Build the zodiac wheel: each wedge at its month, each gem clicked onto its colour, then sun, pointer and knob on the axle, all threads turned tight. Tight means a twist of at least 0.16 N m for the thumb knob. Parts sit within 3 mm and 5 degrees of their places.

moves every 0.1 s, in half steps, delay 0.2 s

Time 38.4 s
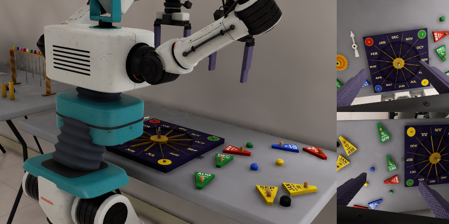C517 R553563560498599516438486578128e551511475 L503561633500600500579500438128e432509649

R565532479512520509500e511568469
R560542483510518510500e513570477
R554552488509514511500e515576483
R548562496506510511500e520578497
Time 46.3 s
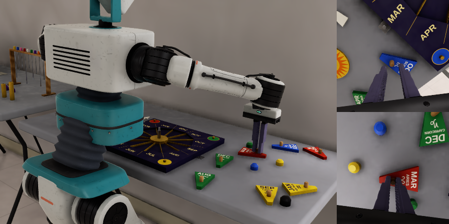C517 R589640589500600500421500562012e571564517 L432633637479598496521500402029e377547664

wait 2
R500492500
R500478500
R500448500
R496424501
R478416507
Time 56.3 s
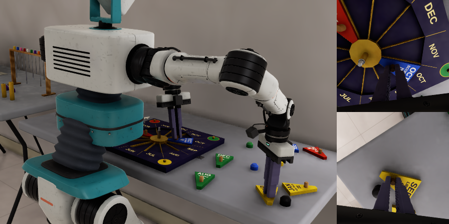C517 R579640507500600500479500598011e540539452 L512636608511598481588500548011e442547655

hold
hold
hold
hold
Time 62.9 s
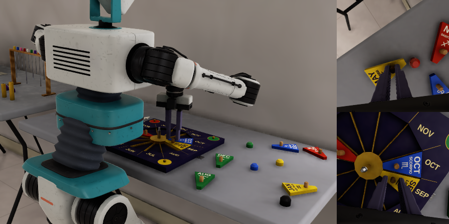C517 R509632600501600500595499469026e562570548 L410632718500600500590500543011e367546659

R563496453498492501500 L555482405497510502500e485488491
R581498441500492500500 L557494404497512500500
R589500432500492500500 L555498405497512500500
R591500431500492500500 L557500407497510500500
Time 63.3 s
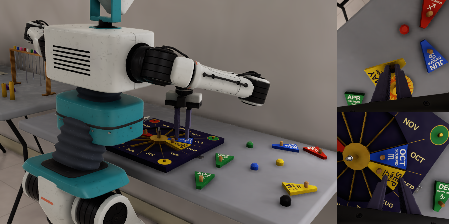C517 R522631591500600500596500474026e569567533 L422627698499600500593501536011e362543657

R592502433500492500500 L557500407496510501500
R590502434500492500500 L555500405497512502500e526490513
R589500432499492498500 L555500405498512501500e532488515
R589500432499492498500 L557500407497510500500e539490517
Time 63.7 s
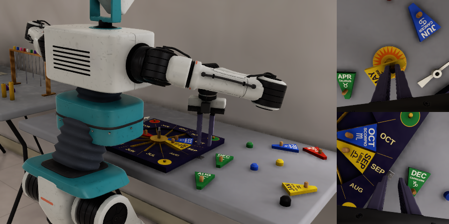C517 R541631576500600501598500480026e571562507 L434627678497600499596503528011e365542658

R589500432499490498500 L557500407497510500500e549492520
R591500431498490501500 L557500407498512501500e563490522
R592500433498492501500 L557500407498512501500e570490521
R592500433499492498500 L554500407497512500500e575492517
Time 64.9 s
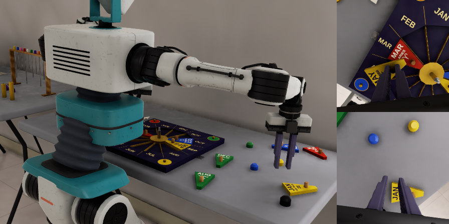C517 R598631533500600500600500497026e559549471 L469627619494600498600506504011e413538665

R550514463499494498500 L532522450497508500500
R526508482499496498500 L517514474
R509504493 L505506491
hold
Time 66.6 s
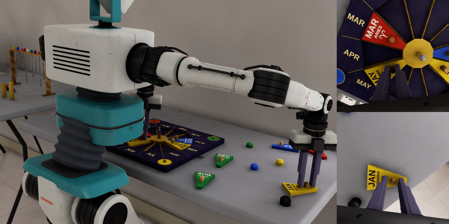C517 R612640523501600500600499504026e560551472 L478637605497600500600503497011e435544659

L500502500500500500500
hold
R500500500
hold
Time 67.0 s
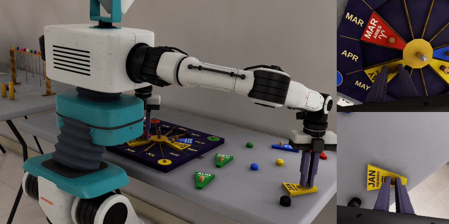C517 R612640523501600500600499504011e560551472 L478637605500600500600500497025e434544660

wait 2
R494492505500506500500 L500492500
R486480514501510502500 L500480503
R466458532501518502500 L494464515
R447442549500528503500 L489454531500500500504
R433446560498532501500 L482462558
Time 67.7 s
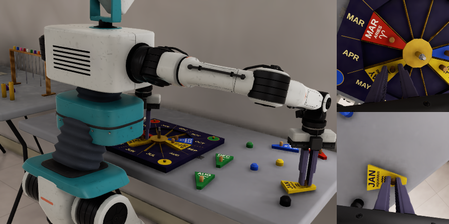C517 R610637525500600500600500498011e560550471 L478635606499600500600501497025e432542660

R426462568500532503500 L475476581e419478523
R423482571500532503500 L469490596e408486522
R423494571501534502500 L468498599e411496516
R426500571501534502500 L468500602
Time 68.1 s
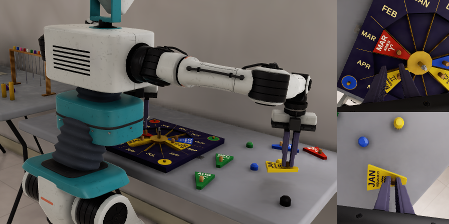C517 R595627538500600500597500475011e561550473 L474627620500600500600500497029e415537665

R426500571501534502500 L468500602
R425502569500534503500e524514547 L468502602
R425500569501534502500e524510553 L468502602
R425498569501532502500 L468500602
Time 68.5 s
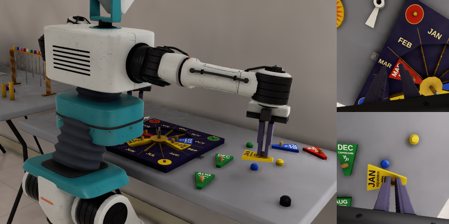C517 R579627554499600500588501452011e565553482 L467627642500600499600500497029e397539666

R425500569502532503500 L470500600
R425500569502534503500 L470500600
R425500569501534502500 L468500602e471502495
R425500569501534502500 L468500602e479502496
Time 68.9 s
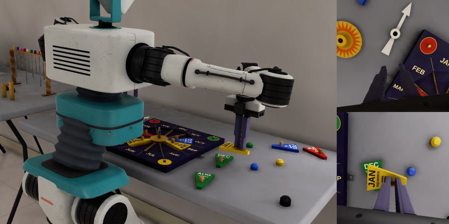C517 R562627569498600502573502432011e570557495 L460628664500600499600500497029e387540665

R424500572501534502500 L470500600e485502497
R426502571501534502500 L468500599e494504499
R425500569501532502500 L468500602e500504500
R425500569501532502500 L468504602
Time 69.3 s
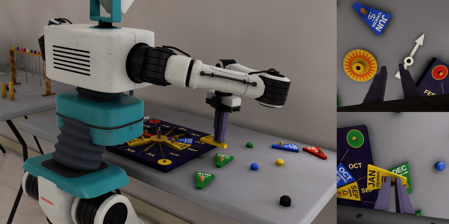C517 R546627584498600502554503416011e572562514 L453627686500600499600500497029e383541665

R426500571503534500500 L470510600
R426498571503534500500 L472520593502500499500
R426498571503534500500 L476530583
R425500569501534502500 L483528556
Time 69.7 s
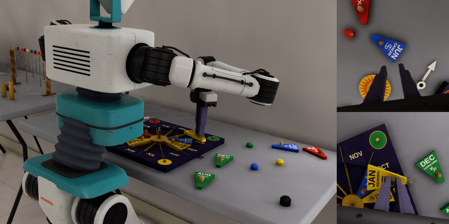C517 R529627599499600504531504405011e568566536 L446629707500600499600500497029e387544666

R425502569501532502500 L492518529
R426502568503532500500e451500587 L499508511
R426504568503532500500e448502579
R431514564503532500500 L500500500
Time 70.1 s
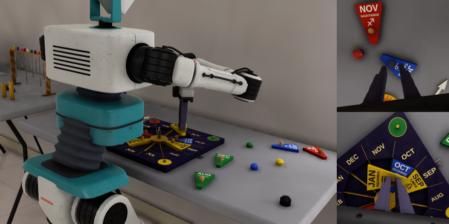C517 R513627615499600504507504400011e559568556 L442634718500600499600500497029e391548667

R441522557503530500500
R460520539503522500500
R478514520503514500500
R492508506
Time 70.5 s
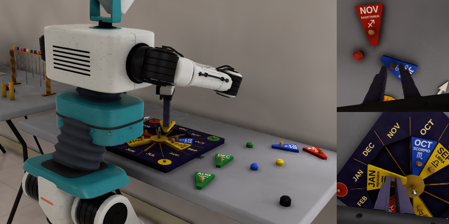C517 R499630628501600505484505401011e547570569 L442634718500600500600500497029e391548667

R498502501501502502500
hold
hold
R500510500 L500506503
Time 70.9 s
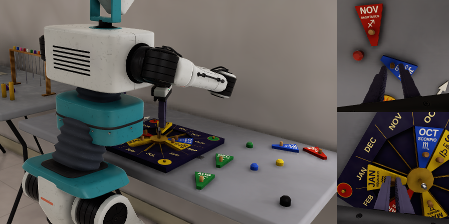C517 R498632630500600506480506402011e547571569 L443634718500600500600500497029e391548667

R500518500 L498514504
R500516497 L498522504
R498510494 L498524501
R498506494497500500500 L500520500
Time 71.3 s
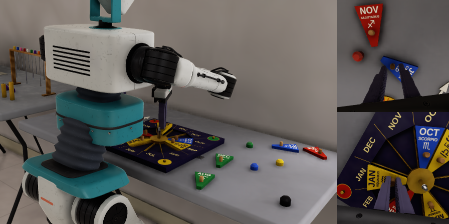C517 R498634629500600506480506402011e546572569 L442636718500600500600500497029e392549667

R500506497494500499500 L500514500500500500470
R502510499491500502500 L498508501
R500512500488500501515
R500508500
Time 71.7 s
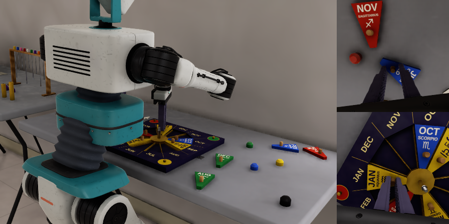C517 R497635629500600504480504402011e545572569 L442640719500600500600500497026e392551667

L500500500
R500500500500500500500
hold
hold
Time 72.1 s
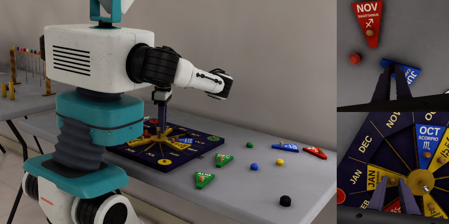C517 R498637629500600499480499402026e544573571 L442640719500600500600500497011e392551667

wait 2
R501492502 L504492492500504500500e498486501
R503482500 L508480481500510500500
R516466498500498500500 L515458455500518500500
R533454494499496498500 L521442430499526498500
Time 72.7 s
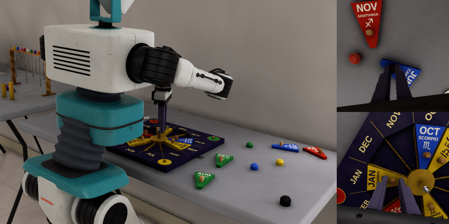C517 R498636629500600499480499402026e544572571 L443639717500600500600500495011e392548667

R563460489499494496500 L530446412497532500500
R587478485499492496500 L534464404497534500500
R602492484499492496500 L535482402497532500500
R607498484499492496500 L533494400497532500500e496488498
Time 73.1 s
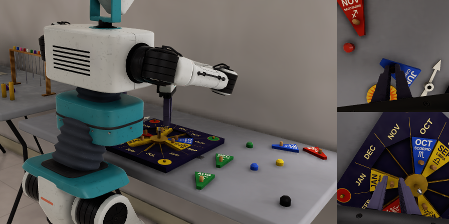C517 R508628627502600499483499401026e551567566 L448628702501600500597499474011e384543665

R607500484499492493500 L533500400497532500500e508488501
R607500484499492493500 L533500400497534500500
R606500483501490494500 L533500400494532499500
R607500484501490494500 L533500400494532499500
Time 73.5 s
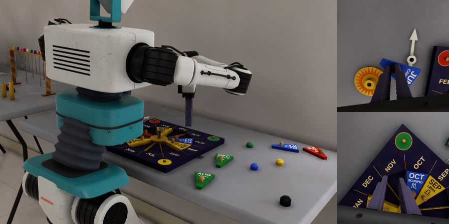C517 R531627624506600499489499401026e560564556 L455627680500600499588499452011e384541665

R609500483501492494500 L535500402497532500500
R609500483499492493500 L533500403497532500500e542494505
R607500484499492493500 L533500400497534500500e549490504
R606500486501492494500 L533500400497534500500e558490503
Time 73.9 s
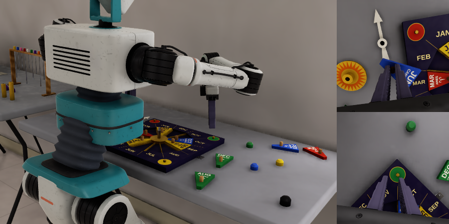C517 R554627620509600499496500400026e565562546 L463627659500600497573498432011e391540666

R606500483501492494500 L535500402497532500500
R606500483501492494500 L533500403497532500500
R607500484501492494500 L532500401497532500500
R609500483501492494500 L533498403497532500500
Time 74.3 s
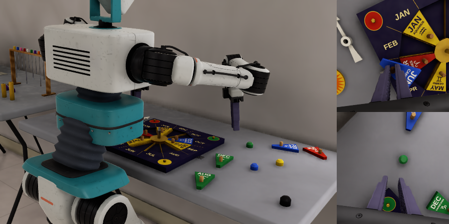C517 R575627617513599500502500400026e567560542 L469627640499600496556497417011e402539667

R607502484501490492500 L535500402497532500500
R606508486501490492500 L535500402497532500500e588498476
R599520486501492494500 L531502404497532500500
R585528489501492494500 L529504414498532501500
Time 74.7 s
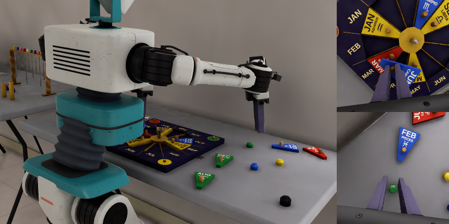C517 R601627613517598501509500400026e568559540 L477627615497600495532496405011e425539663

R558524493501494494500 L522514434497530502500
R530518496502496496500 L512524457497526500500
R510510500 L505522481497516500500
L502514496
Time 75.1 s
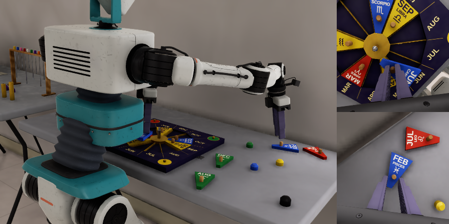C517 R617632610520598502514500401026e567561543 L483629599495600495509495401011e439542656

R500500500 L500506500500502500500
hold
L500500500
hold
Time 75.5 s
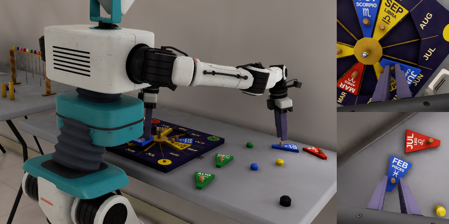C517 R618633610521598503515500401026e567561543 L483632597495600494503495400011e440543656

L500502500
R500506500 L500510500
R502514499 L501518502
R502522499 L502516503
R500522500 L504510505
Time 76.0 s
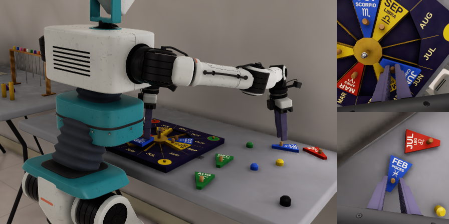C517 R618634610521598503514500401026e566562543 L483633597495600495503495400011e440544656

R500520500 L504506505500500497500
R500514500500500500474 L502506503503500498500
R500508500 L501508502508500494500
L500510500509500493514
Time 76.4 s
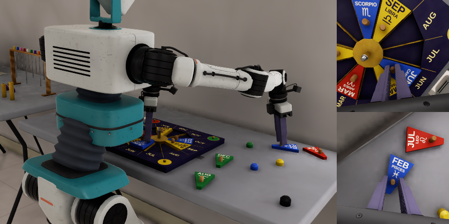C517 R618638610521598503514500401026e566563544 L484636598496600495503495400011e440545656

L500508500506500495500
hold
hold
R500500500
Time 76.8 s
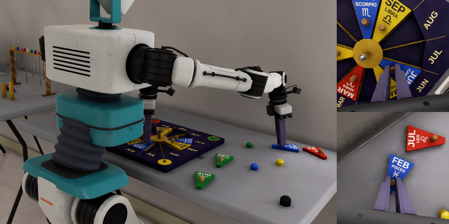C517 R618639610520598503514500401011e566564544 L484637598500600500503500400011e442545655

hold
L499500498
hold
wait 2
R494492502500496500500 L500492500
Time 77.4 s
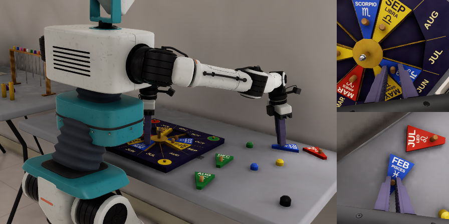C517 R618639610520598503514500401011e566564544 L484637598499600500503500400025e442545655

R482480504500488500500 L498482504
R459458507499478498500 L492464516e479470512
R438442508499468498500 L483454534500500500504
R423446512500462500500 L467462559
R414464514500462500500 L453478583
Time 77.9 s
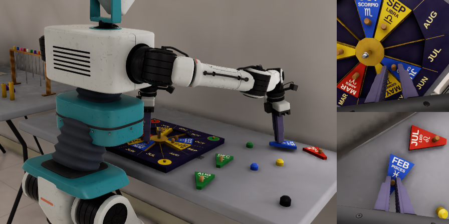C517 R612633611521598505526500404011e569560537 L482632600500600500503500400025e437540657

R410482515500462500500 L443490593
R410494515500462500500 L436496591e387492528
R409500513498460501500 L432500584e387494518
R410500512500460500500 L429500578e383498510
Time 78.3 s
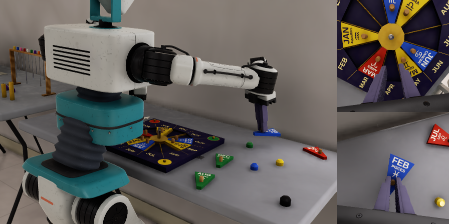C517 R593626614520597512553499415011e570559532 L472627618500600499503499400029e414538665

R411500514500462500500 L424500572e383502500
R410500515500462500500 L421500565e386504491
R408500516501462502500 L416502558e381508482
R410500515501462502500 L412500554e385512471
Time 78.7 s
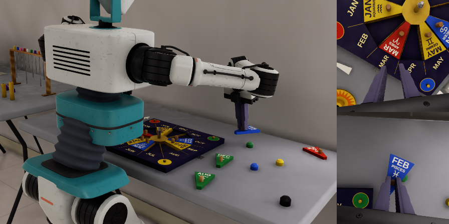C517 R576626617517597516573499431011e571560531 L458627633500600499503499400029e394538666

R410500512500462500500 L409500546e379518460
R410500512500462500500 L405500541e380522447
R409500513500462500500 L400500535
R410500515501460502500 L397500528501500502500
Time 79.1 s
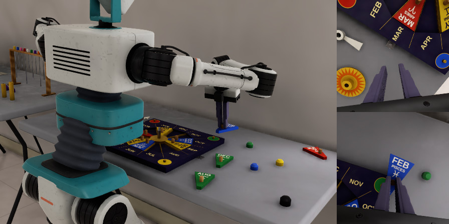C517 R554626620511597521591499458011e569560535 L437627645500600499503499400029e361542656

R410500515503460500500 L394504520
R410498512503462500500e487498536 L391510514
R410500512500462500500 L393522510
R410500512500462500500 L404530504
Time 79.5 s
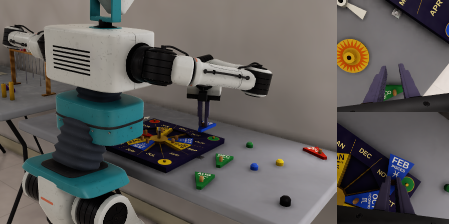C517 R534626623505597525599499487011e567561542 L414628651501600500503500400029e338552635

R410500512501462502500 L432526500e463526424
R410500512503462500500 L463518498
R410500512503462500500 L486508501
R410500512501462502500
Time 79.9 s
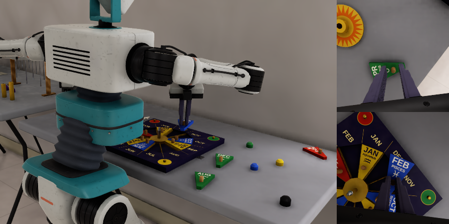C517 R515626626497597525599499516011e563562552 L396633651500600500503500400029e329558618

R412502511501462502500 L500500500
R418504509501462502500
R438514505501464502500
R461522505501470502500
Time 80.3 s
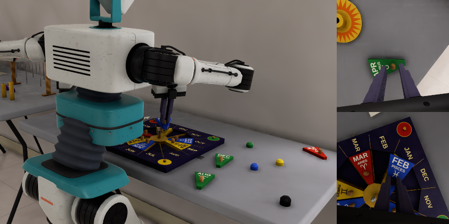C517 R497626628491596525592498540011e557563559 L395634651500600500503500400029e329558618

R482522504501482502500
R494514499500492500500
R500506500
hold
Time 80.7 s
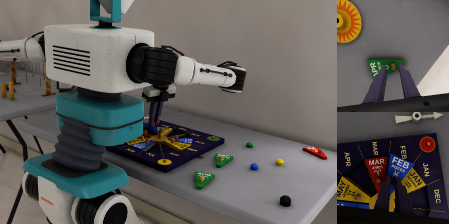C517 R488630629485596522580499559011e553565564 L395634651500600500503500400029e329558618

hold
hold
R502510499 L500508500
R503518498502500499500 L498514501
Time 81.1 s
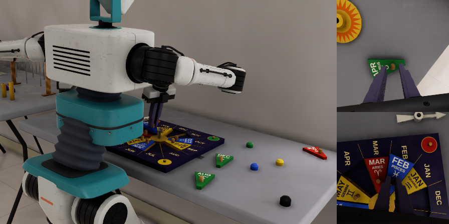C517 R488631629485596522580499560011e553566564 L396634651500600500503500400029e329558618

R503518495 L498520501
R502510496 L500522500
R502508496498500501500 L500520500
R500506497496500498500 L500514500502500499470
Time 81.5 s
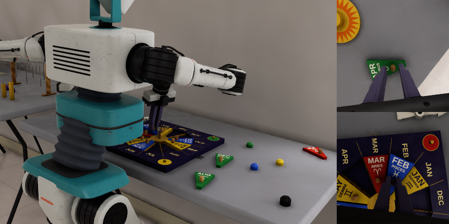C517 R488634628485596523580498560011e554567563 L395638651499600500503500400029e329557619

R499510498492500496500 L499508498
R498512501489500496515
hold
R500502500497500500500 L501500502
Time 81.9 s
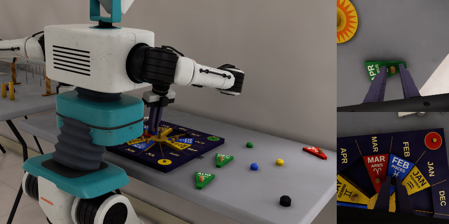C517 R488636628487598518580500560011e552567565 L395640651500600500503500400019e329557619

hold
L500500500
hold
hold
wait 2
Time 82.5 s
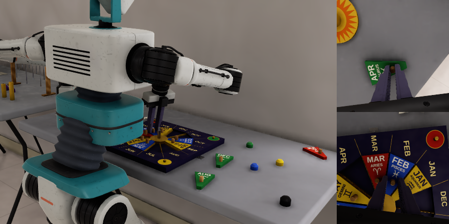C517 R488636628487598517580500560026e551567566 L395640651500600500503500400011e329557619

R500492500 L507492499500496500500
R502478499 L520480500500490500500
R513456490499500498500 L549458497500478500500
R525440477498500497500 L575442492500468500500
R547442456496500498500 L591448487503466500500
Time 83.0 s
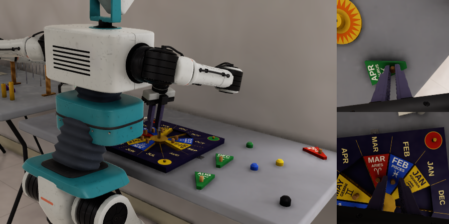C517 R489631628488598516580500560026e552565565 L400635651500600500512500401011e331556624

R565456436495500497500 L598464482503464500500
R576476428493500495500 L600482478500462500500
R579494425492500496500 L599494473500462500500e612446597
R579500423492500496500 L596500470502462499500
